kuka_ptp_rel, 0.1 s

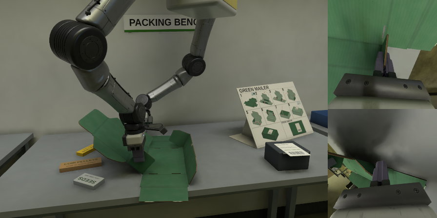R joints 13 11 -47 57 59 -59 -9, 333 -52 845, -22 50 -84, 34 -77 -54, 0. L joints 25 44 -103 97 26 -49 -73, 169 229 870, -8 -4 -100, -42 91 0, 2. Torso joints 678. Base. Camera -283 891 1245, 45 -86 -24, -89 -46 -3

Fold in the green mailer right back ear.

R: PTP_REL {A1 -0.61, A2 1.20, A3 -1.96, A4 3.57, A5 -2.29, A6 -0.11, A7 4.35}
L: PTP_REL {A1 -0.02, A2 -0.04, A3 -0.01, A4 -0.10, A5 0.01, A6 0.06, A7 -0.02}
L: GRIP(0.0)
